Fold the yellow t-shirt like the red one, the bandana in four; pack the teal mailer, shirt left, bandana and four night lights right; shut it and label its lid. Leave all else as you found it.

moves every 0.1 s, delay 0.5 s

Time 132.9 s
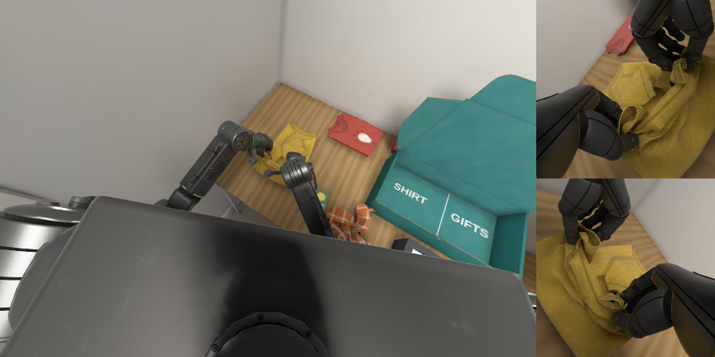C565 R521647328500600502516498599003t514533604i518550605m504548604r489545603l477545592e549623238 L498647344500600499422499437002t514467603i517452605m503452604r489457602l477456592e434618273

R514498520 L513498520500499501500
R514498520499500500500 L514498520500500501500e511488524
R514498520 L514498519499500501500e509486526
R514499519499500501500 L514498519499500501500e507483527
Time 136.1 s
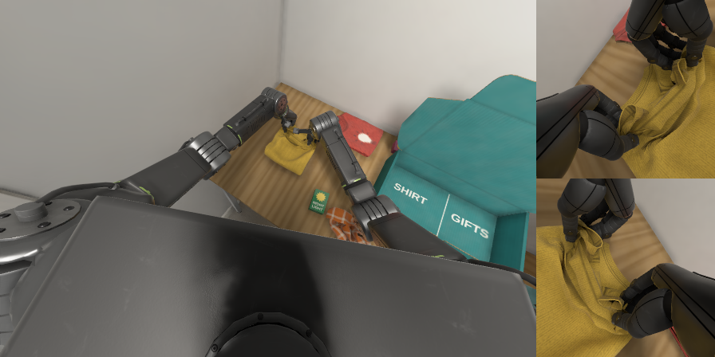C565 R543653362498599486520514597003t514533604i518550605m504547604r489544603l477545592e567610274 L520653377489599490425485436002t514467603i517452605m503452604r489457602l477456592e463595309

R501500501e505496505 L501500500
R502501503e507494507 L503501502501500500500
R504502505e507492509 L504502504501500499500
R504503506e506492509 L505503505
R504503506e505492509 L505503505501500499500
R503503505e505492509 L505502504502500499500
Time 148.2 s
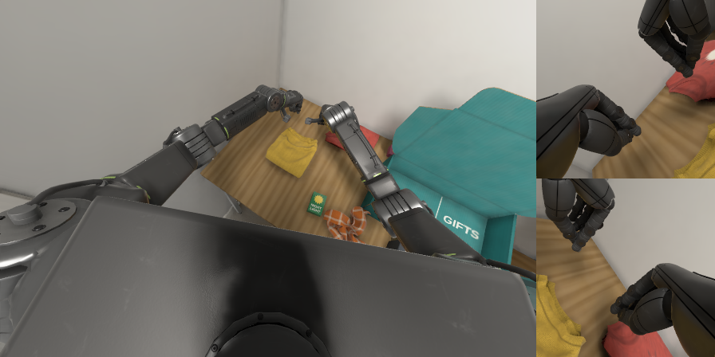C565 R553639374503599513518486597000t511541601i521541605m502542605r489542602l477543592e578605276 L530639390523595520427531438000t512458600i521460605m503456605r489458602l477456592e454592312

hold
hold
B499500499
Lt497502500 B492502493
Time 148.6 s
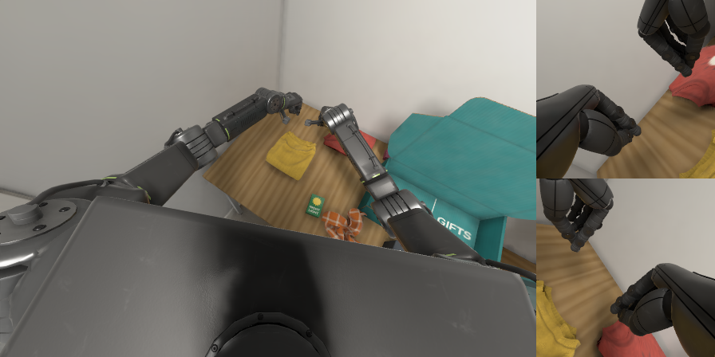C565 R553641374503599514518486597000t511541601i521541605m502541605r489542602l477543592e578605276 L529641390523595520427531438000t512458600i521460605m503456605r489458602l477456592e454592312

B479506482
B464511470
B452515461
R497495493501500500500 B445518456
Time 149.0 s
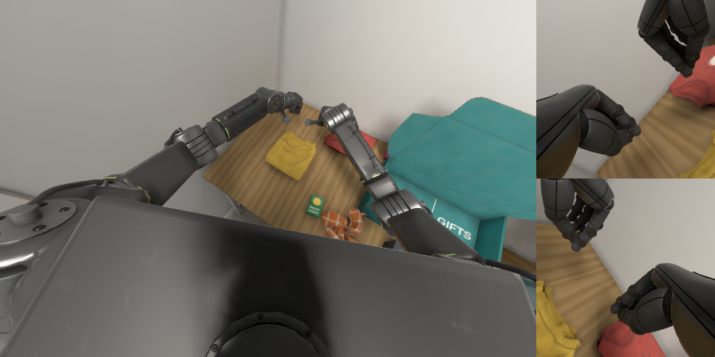C565 R553641374503599514518486597000t511541601i521541605m502542605r489542602l477543592e578605275 L530641390523595520427531438000t512458600i521460605m504456605r489458602l477456592e454592312

B444518455
B449517458
B458514465
Li501499501 B471509475
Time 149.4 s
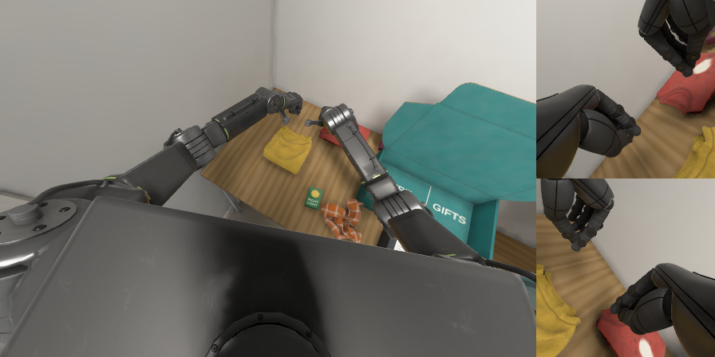C566 R553642372503599513518487597000t511541601i521541605m502542605r489542602l477543592e578605276 L529642389523595520427530438000t512458600i521460605m504456605r489458602l477456592e453592311

B486504488
R501501502
hold
Ri499500500
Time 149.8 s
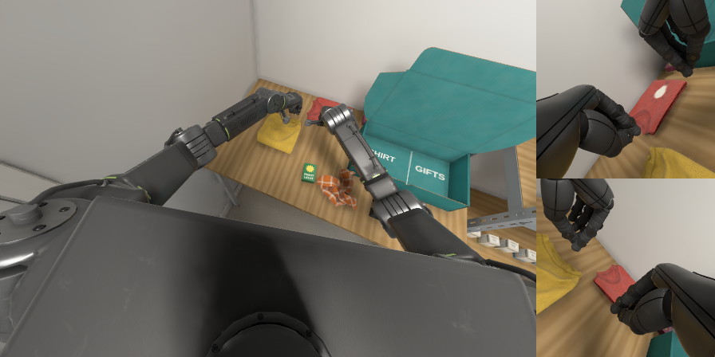C565 R553640375503599514518486597000t511541601i521541605m502542605r489542602l477543592e579605281 L530640391523595521427531439000t512458600i521460605m504456605r489458602l477456592e454592316

hold
hold
hold
hold
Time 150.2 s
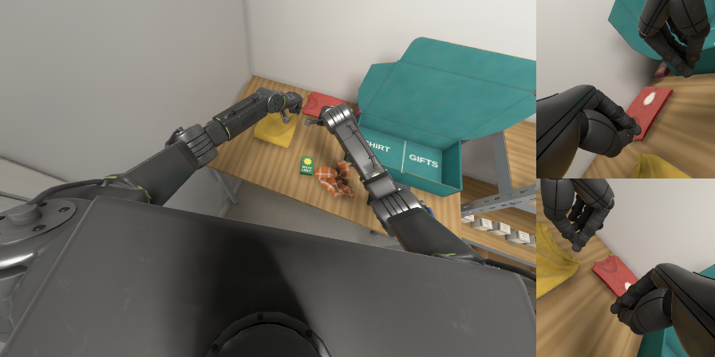C565 R553641375503599514518486597000t511541601i521541605m502542605r489542602l477543592e578605276 L530641391523595520427531438000t512458600i522459605m504456605r489458602l477456592e455592313

hold
hold
hold
Rt497498500
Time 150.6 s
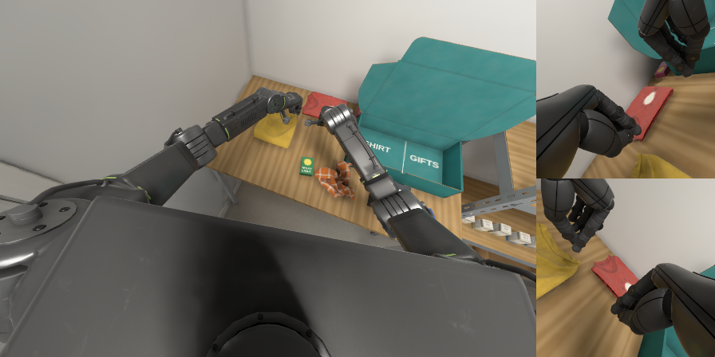C565 R553641374503599514518486597000t511541601i520541605m502542605r489542602l477543592e578605275 L530641390523595520427531438000t512458600i522459605m504456605r489458602l477456592e454592312

Ri501500500
R501499497
R503499494501500500500
R507500486503501499500t497497500i500501500l500501500
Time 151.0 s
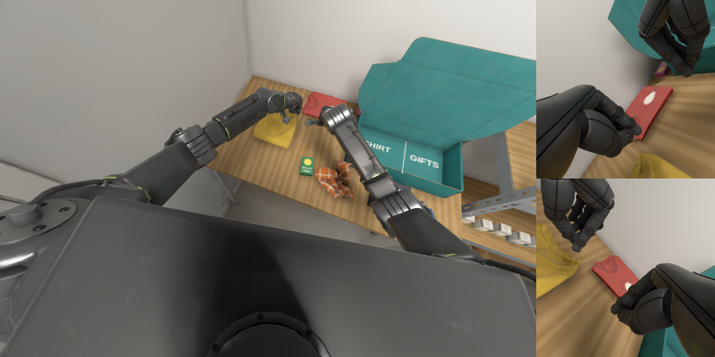C565 R553641374503599514518486597000t511541601i520541605m502542605r489542602l477543592e578605275 L530641390523595520427531438000t512458600i522459605m504456605r489458602l477456592e454592312

R512501476505502499500t497494501i500503501m500502501r500502500l500503500
R518503465507502498500t497489502i500508501m499506501r500505500l500503499
R522505454509503498500t497487502i500508501m499508501r500506500l500504500
R526508446510503498500i499506500m500507501r500506500l500505500
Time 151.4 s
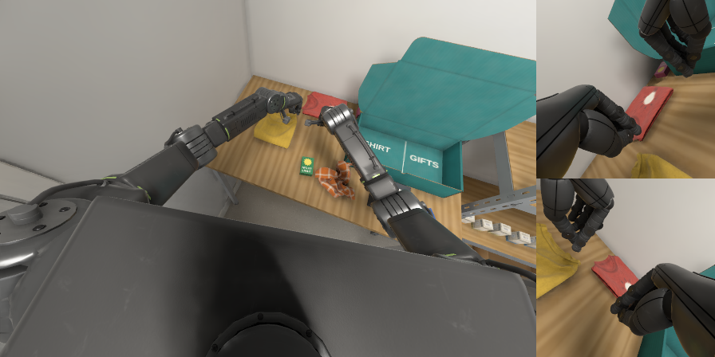C565 R553641374503599514518486597000t511541601i521541605m502542605r489542602l477543592e578605275 L530641390523595520427531438000t512458600i522459605m504456605r489458602l477456592e454592312

R528511442511504497500t500495501i500507500m501504500l500506500 Li500499500
R528514440511504497500t501497501i499506500m501503500r500503500l500506500
R526516440512504497500t502498501i500507500r500502500e519502432
R525518440512504497500t502497501i499504498m500503500r500503500l500503500e514498432
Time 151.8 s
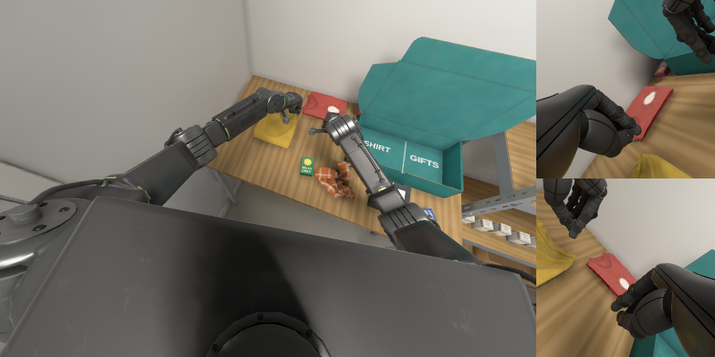C565 R558642366504598519520480596000t510534602i521545606m502545606r489546602l477546592e583608268 L530641390523595520427531438000t512458600i522459605m504456605r489458602l477456592e454592312

R524519441512504496500t502498501i500506499l500502500e507496432
R523521441512505496500i499506499m500503500r500503500l500503500e497496433
R521525441512505496500t501498500i500505499r500503500e487497434
R520528442513506495500t501497500i499504500m501504500r500504500l500504500e477499437
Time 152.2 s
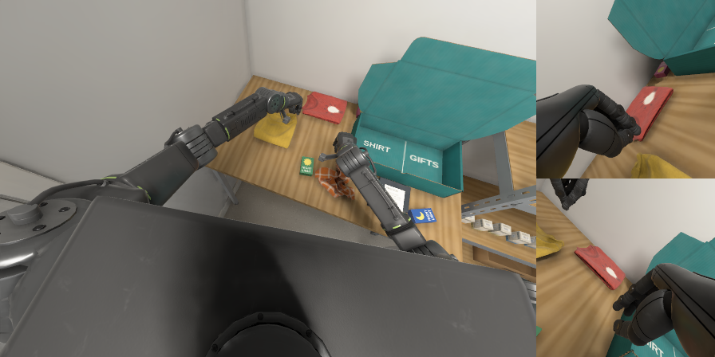C565 R567645348508595531523468592010t509526603i519547607m503551606r489551602l477553592e591612247 L529641390523595520427531438000t512458600i521459605m504456605r489458602l477456592e454592312

R518532444513506495500e469499443
R515533448512505495500t501497500i500503500m500503499r500503500l500503500
R512531454510504496500i500502499
R509526463507503497500
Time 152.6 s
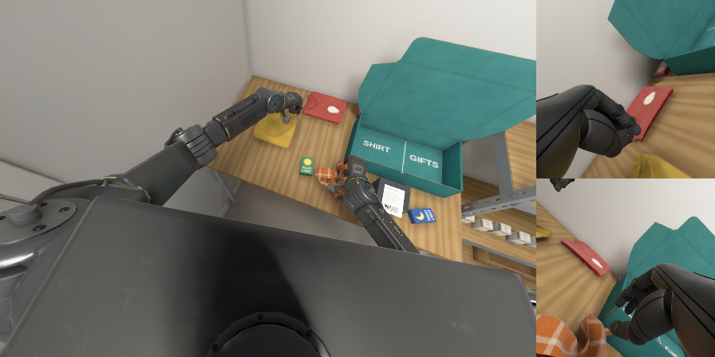C565 R576651329513589544526454585018t511524604i518554606m503554606r489554602l477556592e594611224 L529641390523595520427531438000t512458600i521459605m504456605r489458602l477456592e454592312

R506519474505502498500m500501500r500501500l500501500
R503512484503502498500
R501506492502501499500
R500502496
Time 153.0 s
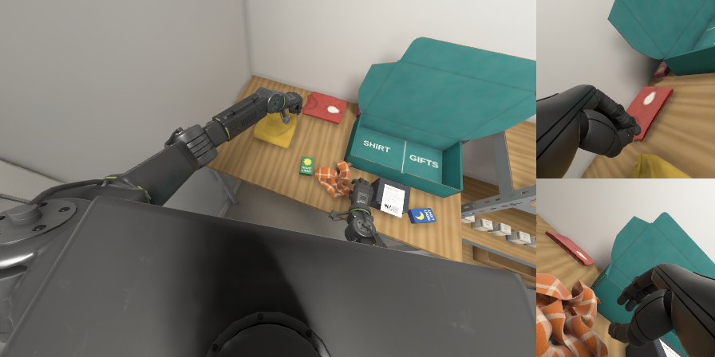C565 R582661312521581555529441576024t512521604i518557606m503558605r489558602l477560592e587610205 L530641390523595520427531438000t512458600i521459605m504456605r489458602l477456592e454592313

hold
hold
hold
R500499501498500500500i500501500m500501500
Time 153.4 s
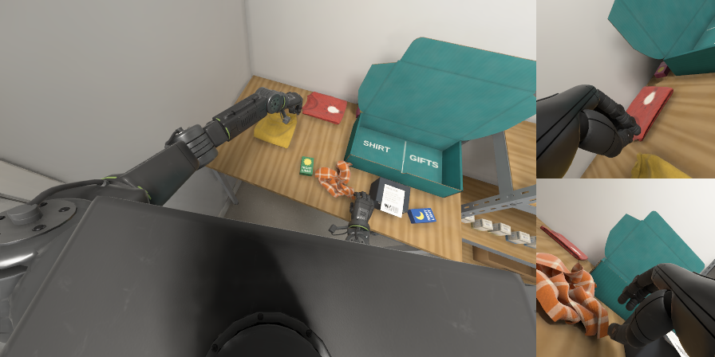C565 R585667304524577559529436571026t512520604i518558605m503559605r489559602l477561592e583609199 L530641391523595520427531438000t512458600i521459605m504456605r489458602l477456592e455592313

R501499503496500501500t500498500i500502500m500502500r500502500l500502500
R504499507492500503500
R505499510489499504500t500496500i500503500m500503500r500503500l500504500
R507498514486499506500i500503500r500503500
R506498515483498507500t500497500i500503500m500503500r500503500l500503500
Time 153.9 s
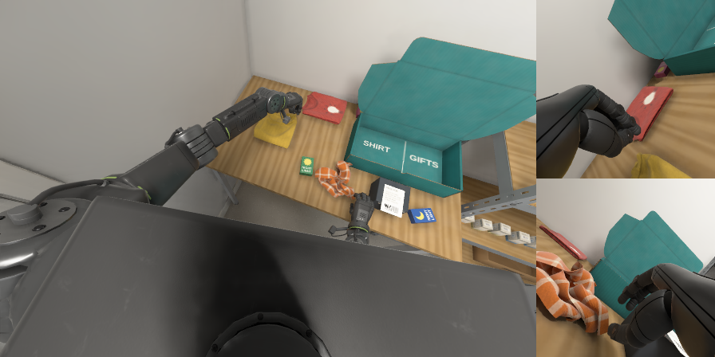C565 R585668303524577560529436571026t512520604i518558605m503559605r489559602l477561592e583609199 L530641390523595520427531438000t512458600i521459605m504456605r489458602l477456592e455592313

R506498515481498508500t500497500i500503500m500503500r500503500l500503500
R505500513480498508500t500497500i500503500m500503500
R505501510481498507500t500497500i500503500m500503500r500503500l500503500
R504503508483498506500
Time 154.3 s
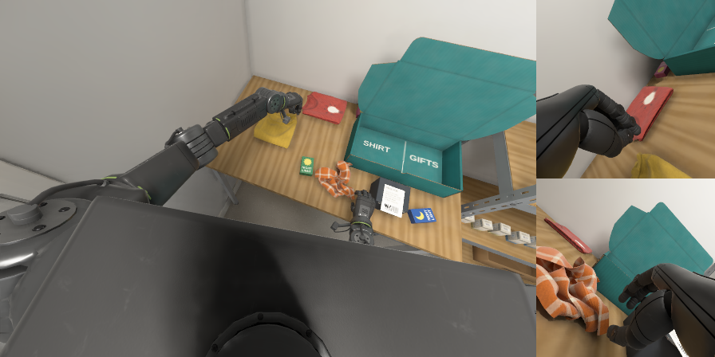C565 R586668306521583552531444577032t512517604i518561605m503562605r489562602l477564592e583609199 L530641390523595520427531438000t512458600i521459605m504456605r489458602l477456592e455592313

R502507506486498505500l500501500
R502511504489498504500
R501515503492499503500
R501517502493499503500
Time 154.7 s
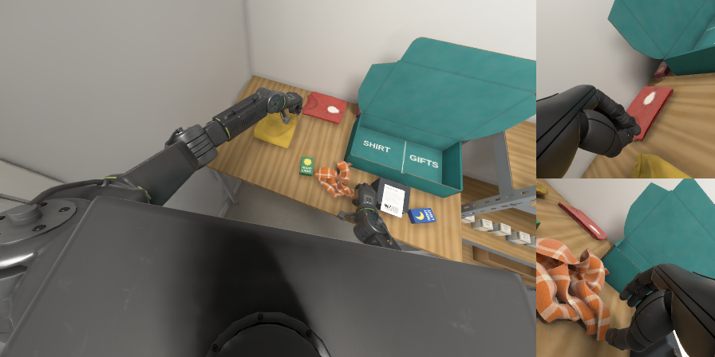C565 R588668310514592536533461586038t512514604i518565605m503565605r489565602l477567592e593607207 L530641390523595520427531438000t512458600i521459605m504456605r489458602l477456592e455592313

R499515501495499502500
R499510500
R499505500
R499502499499500500500
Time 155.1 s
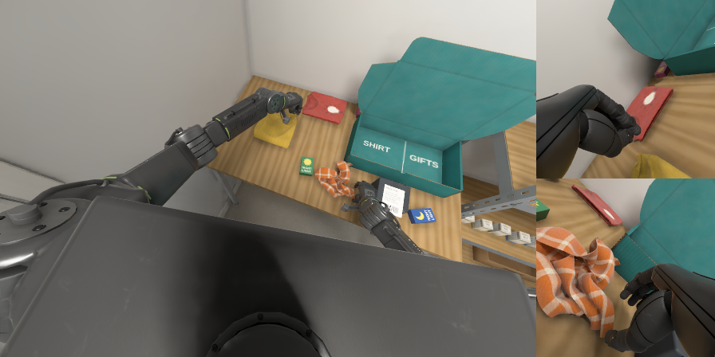C565 R589671312507598519533480592042t512512604i518567605m503567605r489567602l477569592e601604215 L530641390523595520427531438000t512458600i521459605m504456605r489458602l477456592e454592312

hold
hold
hold
hold
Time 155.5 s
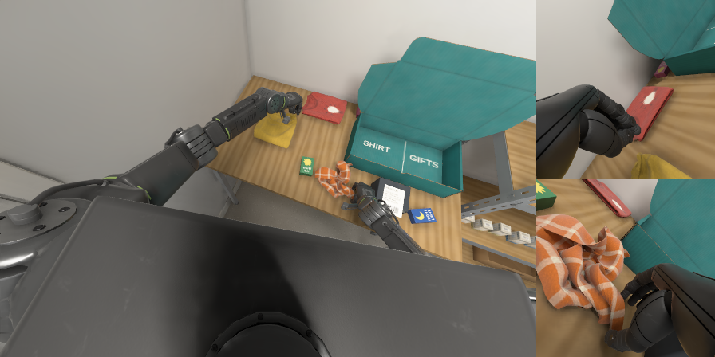C565 R589676312505599514533486593042t512512604i518567605m503567605r489567602l477569592e602605219 L529641390523595520427531438000t512458600i521459605m504456605r489458602l477456592e454592312

hold
R499499500
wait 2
Rt501502500i500499500r500495500l500495500
R498499499t501509499i500496500m500498500r500494500l500494500
Rt500502500i500499500m501500500r500497500l500497500
Rt500508499i500496500m500497500r500497500l500497500
Rt500497500i500500501m500498500r500502500l500502500
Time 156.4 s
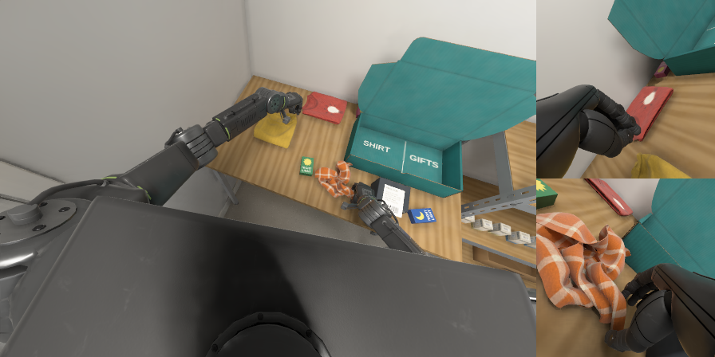C565 R589677312505599513533486594042t512512604i518567605m503567605r489567602l477569592e602605219 L530641390523595520427531438000t512458600i521459605m504456605r489458602l477456592e454592313

R499499499t500498500r500499500l500499500
Rt500505500i500497500m500498500r500497500l500497500
R499499498t501515497i499492498m500497499
Rt501519496i499490498m500496499r500497500
Rt500497501i500499500m500496500r500499500
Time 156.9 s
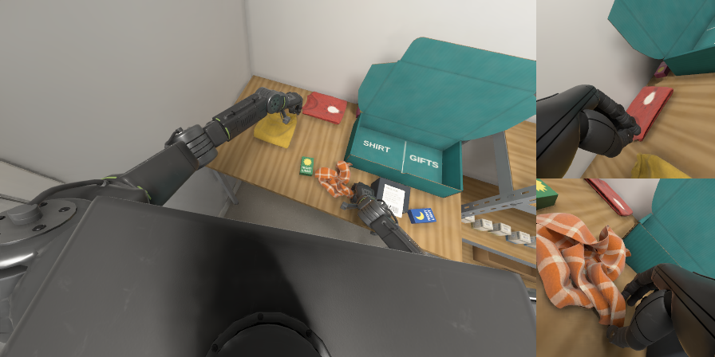C565 R589677312505599513533486594036t513517604i518564605m503566605r489563602l477564592e602605219 L530641390523595520427531438000t512458600i521459605m504456605r489458602l477456592e454592312

Rt500497502i500500501m500499501r500496500l500497500
R498499499t500503500i500496500m500498500r500496500l500496500
Ri500495499r500496500l500496500
Rt501511497i500493498m500496499r500497500l500496500
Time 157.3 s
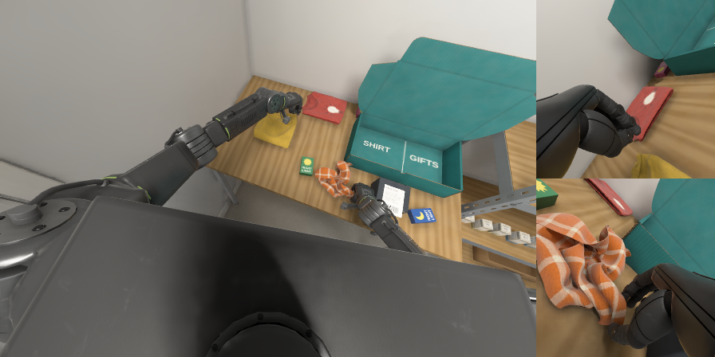C565 R589677312505599513533486594026t513523603i518560605m503562605r489560602l477561592e602605219 L529641390523595520427531438000t512458600i521459605m504456605r489458602l477456592e454592312

Rt500505499i500496499r500497500
R499499498t501508497i500494499m500496499l500497500
Rt501507497m500496499r500498500
R498499498t501507497i500495499m500496500r500498500l500498500
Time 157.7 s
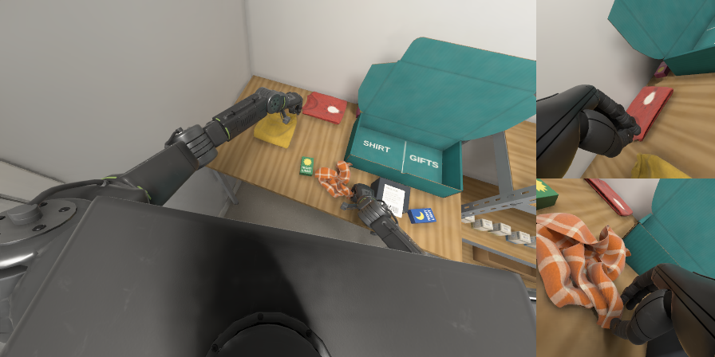C565 R589677312505599513533486594018t513527603i517556605m503559605r489556602l477558592e602605219 L529641390523595520427531438000t512458600i521459605m504456605r489458602l477456592e454592313

R498499498t500506498m500497500r500498500l500498500
Rt500506498i500494498m500497500r500497500l500498500
Rt501506498l500498500
R499500498501500500500t501506498i500493498m500498500r500498500l501498500
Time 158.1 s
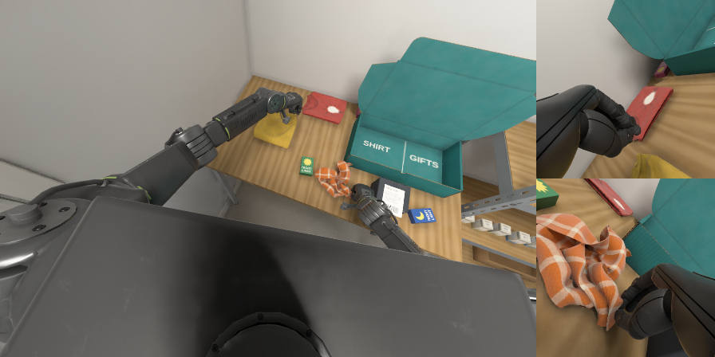C565 R589676312505599513533486594002t514537601i517549603m503555604r489552602l476554592e601605219 L530641390523595520427531438000t512458600i521459605m504456605r489458602l477456592e454592312

Rt501507498m500498500r500498500l501498500
Rt501507497i499492497l500498500
R498499499t501507497i499491497m500498500r500498500l500498500
Rt502508497r500498500l500498500
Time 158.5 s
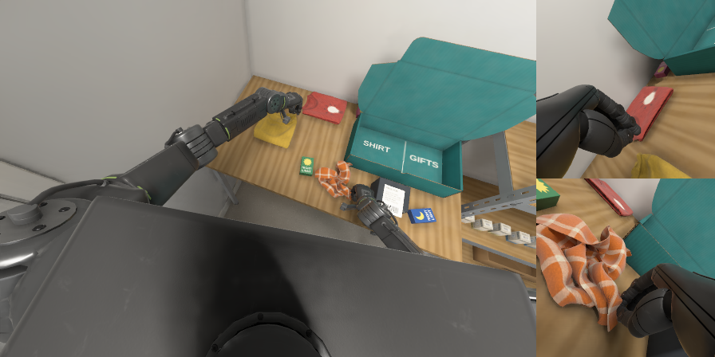C565 R588676312505599513533486594000t514541600i518548604m503551603r489550602l476552592e601605219 L529641390523595520427531438000t512458600i521459605m504456605r489458602l477456592e454592312

hold
Rt502508496m500498499r500498500l500498500
Rt502508496i499490496
hold
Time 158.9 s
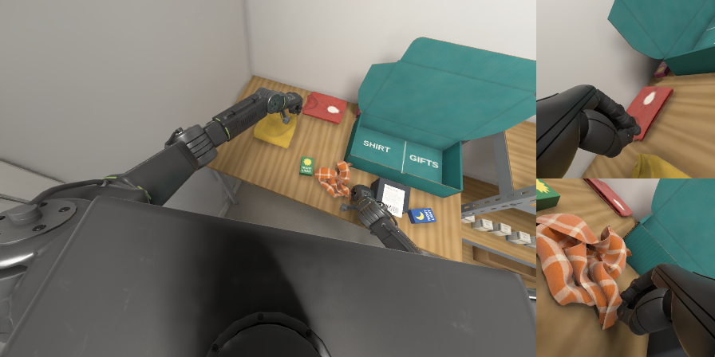C565 R588677311505599514533486593000t513542600i518548604m503548604r489547602l477549592e601605218 L530641390523595520427531438000t512458600i521459605m504456605r489458602l477456592e454592313

hold
R499496500
R499493500501500500500
R498486501502500500500
R497481502503500499500e507494499
R496477503503500499500
R496475503503500499500
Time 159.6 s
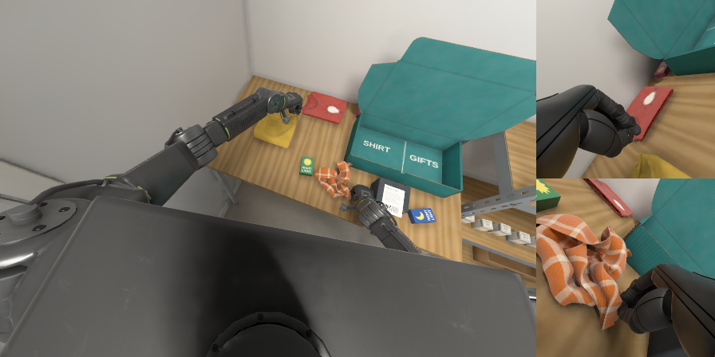C565 R588677311505599514533486593000t513543600i518548605m503547603r489544602l477546592e601605218 L530641390523595520427531438000t512458600i521459605m504456605r489458602l477456592e454592313

R496475503503500499500t502508496
R496475502503500499500t500491504i500500501m500501502r500498500l500497500
R497482502503500499500t500494504i500497501m500499502r500495500l500494500
Ri500496500m500498501r500498500l500498500
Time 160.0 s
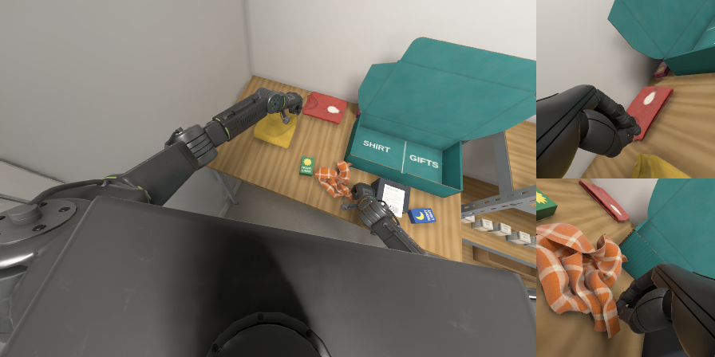C565 R588672312505599516533483593000t513543600i518547605m503547603r489544602l477546592e602604217 L530641390523595520427531438000t512458600i521459605m504456605r489458602l477456592e454592313

Ri500494499m500495500
Ri499496499m500499500
Rt501507497i499495498m500499499l500501500
Rt501506498i499497499r500501500l500502500
